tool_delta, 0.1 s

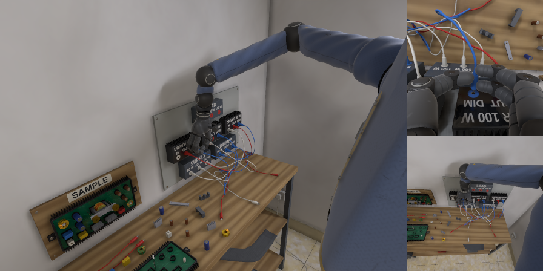R -48 534 1026, -13 99 3, -64 -6 -77, 2, tips 0 -14 159, 15 9 160, -15 12 161. Base. Camera 750, -2 40 92, 100 6 0

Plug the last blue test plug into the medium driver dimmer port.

R496500503500500499498t500522484i500483489m500480488
